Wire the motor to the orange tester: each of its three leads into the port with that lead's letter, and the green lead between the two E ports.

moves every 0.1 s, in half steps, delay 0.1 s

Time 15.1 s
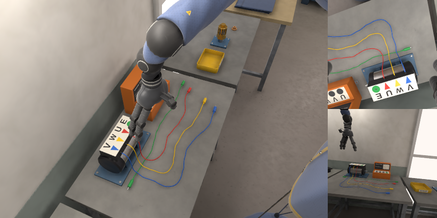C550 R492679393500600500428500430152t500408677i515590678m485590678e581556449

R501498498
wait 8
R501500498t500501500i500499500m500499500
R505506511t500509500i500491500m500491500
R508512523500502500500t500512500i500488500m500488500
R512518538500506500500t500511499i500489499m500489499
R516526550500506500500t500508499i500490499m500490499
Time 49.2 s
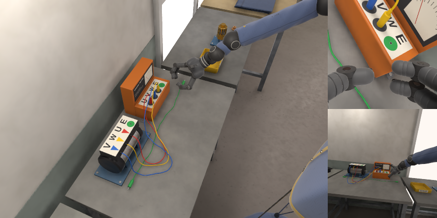C550 R516747510428570496452455576023t500477659i515522660m485522660e678642523

R520516534525472444500e380418489
R517518534520472443500
R516520536517472444500
R516526533513472443500
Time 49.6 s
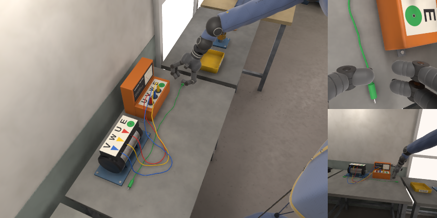C550 R522753519461592498423469555023t500477659i515522660m485522660e657625521

R513522531511476446500e343466446
R507518525507482456500
R505514518504486466500
R503504510504492481500
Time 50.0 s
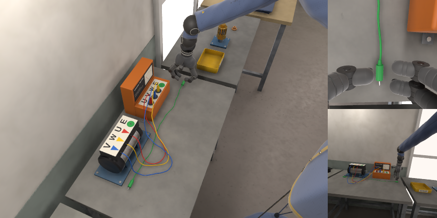C550 R526759527497600499408497539023t500477659i515522660m485522660e624618510

hold
R500496497
hold
hold
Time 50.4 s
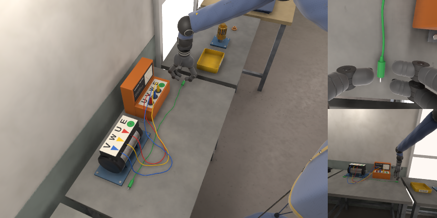C550 R526759527500600500407500538023t500477659i515522660m485522660e621617509

hold
R500518497
R501536498500502500500
R502544497e491550496
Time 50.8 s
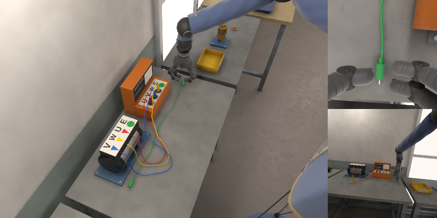C550 R526763527500600500408500538023t500477659i515522660m485522660e619621508

R501536498e494554498
R501524498500500500500e496542499
R501516498
hold
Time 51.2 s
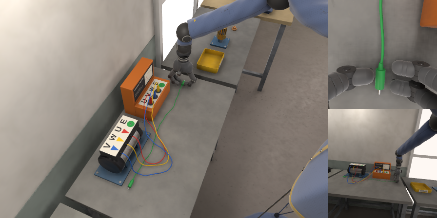C550 R526769527500600500408500539023t500477659i515522660m485522660e620627508

hold
hold
Rt500504500i500496500m500496500
Ri500495500m500495500
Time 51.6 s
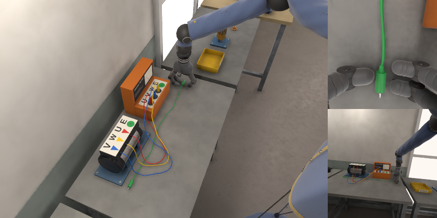C550 R526770527500600500408500539022t500477659i515522660m485522660e620628508

Rt500504500i500495500m500495500
Rt500504500i500495500m500495500
Ri500495500m500495500
Rt500503500i500495500m500495500
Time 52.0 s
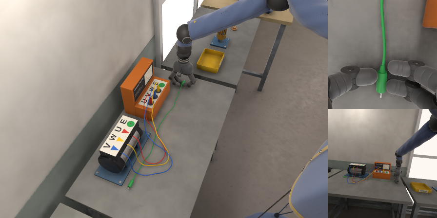C550 R526770527500600500408500539010t500483659i515515660m485515660e620628508

Rt500499500i500495500m500500499
Ri500495500m500501499
Rt500500499i500500499m500499499
Rt500510494i500495496m500491496
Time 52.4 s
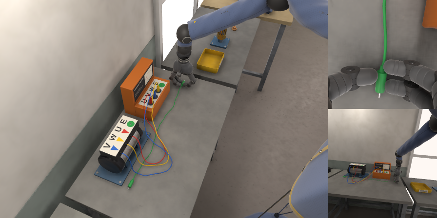C550 R526770527500600500408500539008t500482659i515510660m485515660e620628508

Rt500511494
Ri500494498
Ri500494497
Rt500510495i500493497m500491496
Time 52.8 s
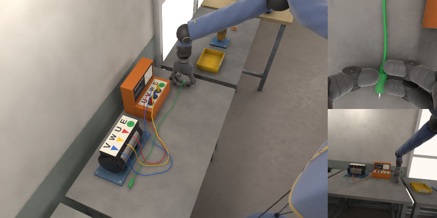C550 R526770527500600500408500539005t500484658i515511659m485513660e620628508

hold
Rt500511494i500492496m500490496
hold
Rt500512493i500491495m500489495
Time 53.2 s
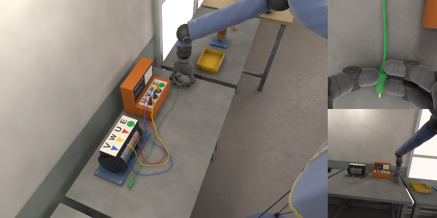C550 R526770527500600500408500539005t500484658i515510660m485513660e620628508

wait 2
R501484496499504504500t500513492i500490494m500488494
R497468493499508512500
R494456491498516520500t500514491i500489494m500487493
R489450488495524531500
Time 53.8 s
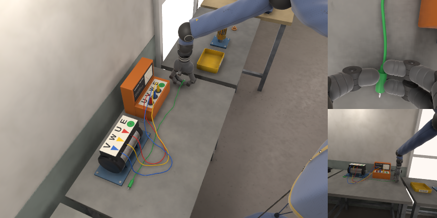C550 R525767526496600500409497541005t500484659i515510660m485513660e624627511

R483442483492530539500
R479438481489534546500t500516490i500488493m500486492e625522541
R476440478484534550500e625532534
R473444479482532551500
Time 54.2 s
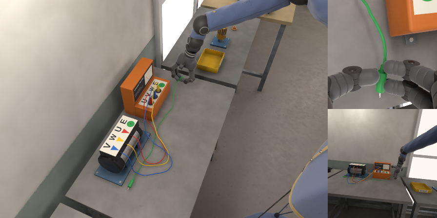C550 R521754523465594499427474563005t500485659i515510660m485513660e654629521

R472446478477532550500t500517489i500487492m500485492
R473456476474530550500
R470460477473528552500t500518489i500486492m500484492e597576502
R470464477470524553500e577580495
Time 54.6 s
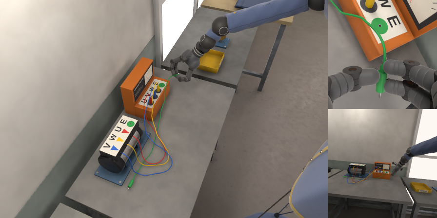C550 R514745518438578497452465580005t500485659i515510660m485513660e671638523

R470468474469522551500t500519488i500485491m500483491e564590489
R470476474468520553500t500519487i500484490m500482490e551602482
R468484473466516552500e536608476
R468490473465514554500t500520486i500483490m500481489e518612471
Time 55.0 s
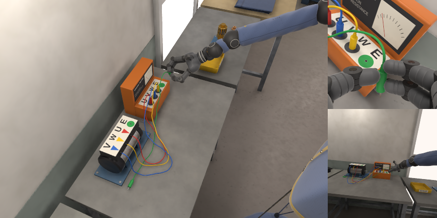C550 R507737513414550496479472594004t500485659i515510660m485513661e684655521

R468498473466510552500
R470504474468506549500t500521485i500483489m500480488
R474508477474504540500
R482510480480504532500t500522484i500482488
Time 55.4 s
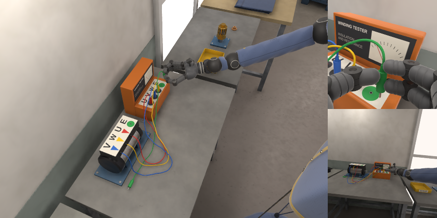C550 R499736508401512494494494600004t500485659i515510661m485513661e684682512

R490506486489502519500e482550477
Rt500523484i500481488m500479488
hold
Rt500524483i500480487m500478487
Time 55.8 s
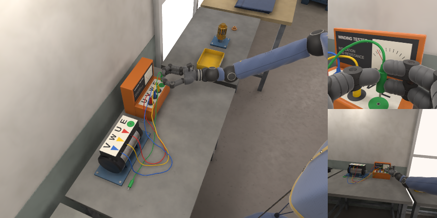C550 R497737506400501495495500600004t500485659i515510661m485513661e682688510

hold
Rt500525482m500477486
R500500497502500504500
R499506494505500506500
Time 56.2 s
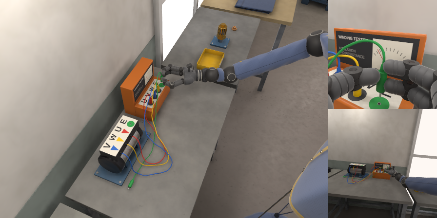C550 R497737506400501495495500600004t500485659i515510661m485513661e682688510

R500512493505500506500
R501510496
R500510497
R500510497
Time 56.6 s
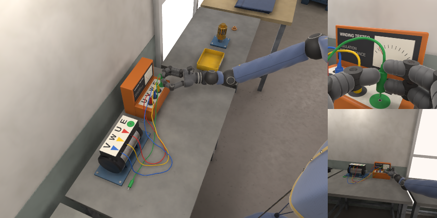C550 R497739505400497495495497600004t500485659i515510661m485514661e681692508

R500514497
R500518497
R500522497
R500524497e489510495
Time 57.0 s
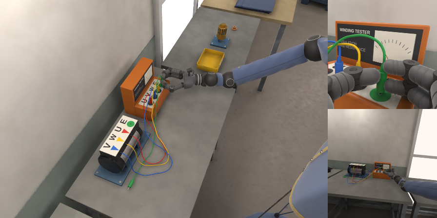C550 R497743505400497495495497600004t500486659i515510661m485514661e680694506

R498524499
hold
hold
R500510497i500479486
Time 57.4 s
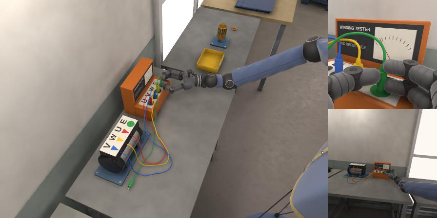C550 R497744505400496495495497600004t500485659i515510661m485514661e679694506

R501502498t500517487i500486490m500484490
R500502497501500498500t500503495i500500496m500497496
Rt500493499i500510499m500507499
R504502498t500491500i500512500m500509500
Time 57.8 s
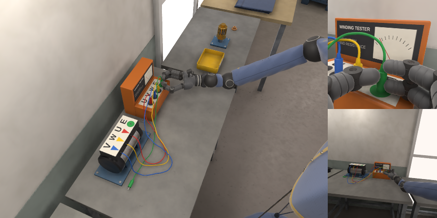C550 R496744505400497495495497600006t500485658i515511660m485514660e679694507

R510498497t500490502i500511501m500509500
R524496497t500496501i500505500m500507500
R537494496504500498500i500501500
R541488483519500491500t500501500
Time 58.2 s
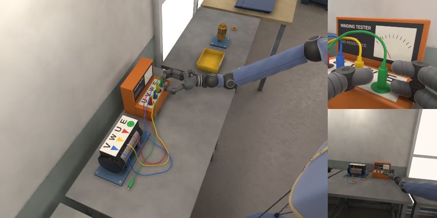C550 R499745505400497495495497600025t500476659i515522660m485523660e682693507

R537482468535500485500m500499500e533446526
R532476454548498485500m500497500e525436527
R529476445558494484500e523436526
R527476441561492482500e517440524
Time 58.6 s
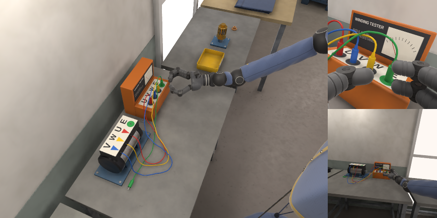C550 R508741498401509496493469595024t500476659i515522660m485523660e691680513

R525478440563488483500e509442521
R523476440565486484500e503442520
R516478438565484484500e495446518
R514480434566482483500e487446518
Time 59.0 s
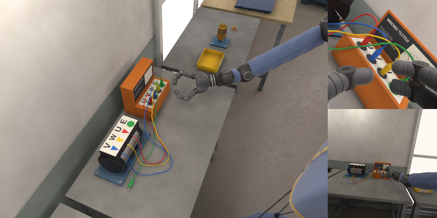C550 R513738487402522496482434573023t500476659i515522660m485522660e692671516

R514480434568478484500e481444516
R512478430570474483500
R509480428571472482500
R506484426570468481500e452442513
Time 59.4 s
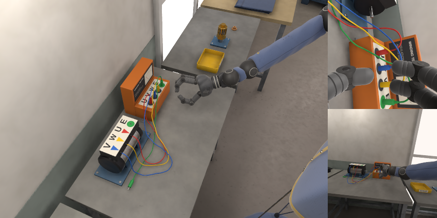C550 R516734473407536496464411527023t500476659i515522660m485522660e689659520

R502486423570466481500e438434512
R498486426569464482500e428434508
R497488424567460481500e417432503
R495490423565458480500e406430498
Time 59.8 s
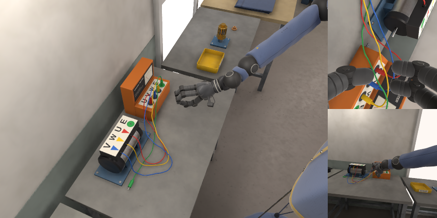C550 R517732456415552496453420462023t500476659i515522660m485522660e671643522

R491492423563456480500e394424491
R486494422561452479500e381418482
R484498422559452478500e369416471
R481500423557450479500e361412458
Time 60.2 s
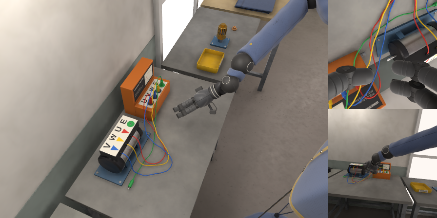C550 R515731439425565496466456417023t500476659i515522660m485522660e645627518

R478502423553450481500e361412447
R474506423551448480500e362420435
R469506422551444477500e375456434
R468514421548442477500e380480430
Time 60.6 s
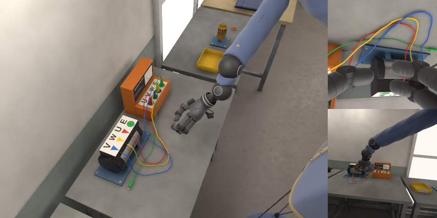C550 R511732426434575497495491401023t500476659i515522660m485522660e623613509

R462514425542444478500e388480426
R456516423539442479500e394500425
R453524421538442478500
R454520433530450482500
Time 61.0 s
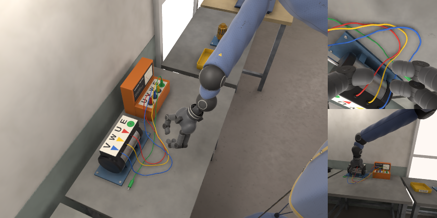C550 R503736409449586498539521411023t500476659i515522660m485522660e598610494

R461518448520460485500
R470516459516468487500
R472514460515470489500
R467516460512470489500e449494437
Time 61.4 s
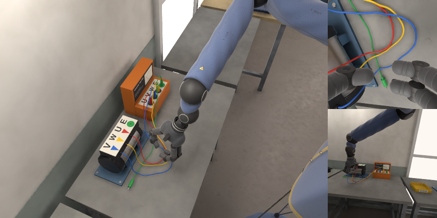C550 R494741398460592499569529433023t500476659i515522660m485522660e581607478

R463520459511470488500
R462520461511470488500
R463520462511472491500
R463522462511472491500
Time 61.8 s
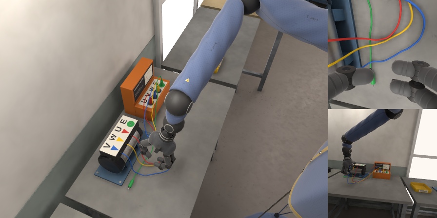C550 R487746390469595499585527454023t500476659i515522660m485522660e570606464

R459522464508474489500e461524444
R458522466507474490500e468546455
R460524467509474491500e469560457
R458528466509474491500e471570455
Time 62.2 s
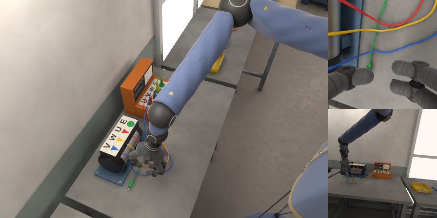C550 R477752381478598500595521477023t500476659i515522660m485522660e560615449

R455528466507474490500e472578453
R460524470506480492500
R470520477505484493500
R483510486
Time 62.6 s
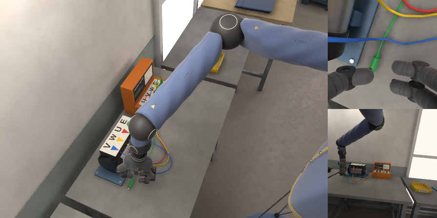C550 R468758375486599501599514495023t500476659i515522660m485522660e553625437

R496502495500498500500
hold
hold
hold
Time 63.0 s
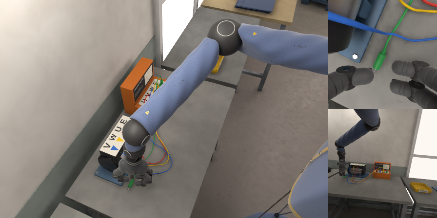C550 R466759374487599501599513497023t500476659i515522660m485522660e553626436

hold
hold
R502498501
hold
hold
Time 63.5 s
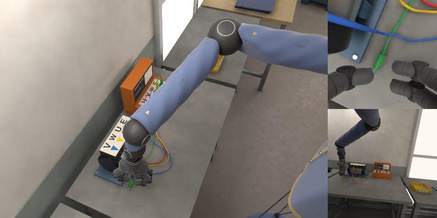C550 R466759374486599501599514497023t500476659i515522660m485522660e553626436

hold
R499516509
R497534518
R496540517
R494534508
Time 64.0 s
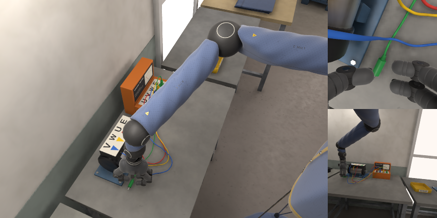C550 R466764377487599501599513497023t500476659i515522660m485522660e553630436

R496524502
R501516498
hold
hold
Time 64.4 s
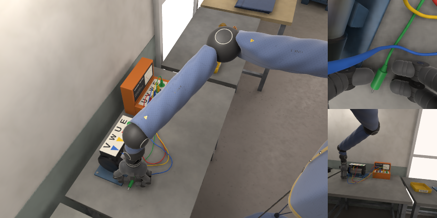C550 R465769377487599501599513497023t500476659i515522660m485522660e553633436

Rt500504500i500496500m500496500
R500498500t500505500i500495500m500495500
Ri500495500m500495500
Rt500504500i500495500m500495500
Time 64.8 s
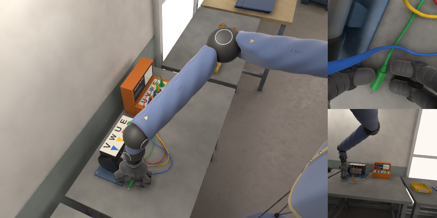C550 R465770377486599501599514497017t500480659i515519660m485519660e553633436

Rt500503500i500495500m500495500
Rt500504500i500495500m500495500
Rt500498499i500500499m500495500
Rm500499500
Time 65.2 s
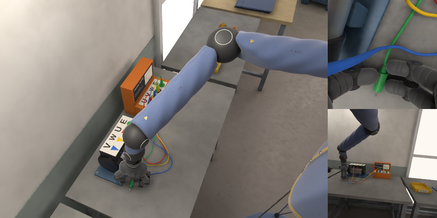C550 R465770377486599501599514497008t500483659i515514660m485513660e553633435

Rt500503498i500497499m500498499
Rt500505498i500496499
Rm500498498
Rt500505498i500497499m500496498
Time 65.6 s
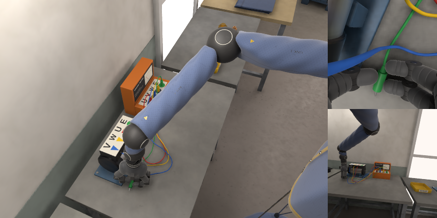C550 R464770377486599501599514497007t500483658i515512659m485512660e553633435

Rt500505498i500497499
R504494498t500506497m500495497
R508478496500498500500i500496499m500494497
R516460492500496503500t500507497
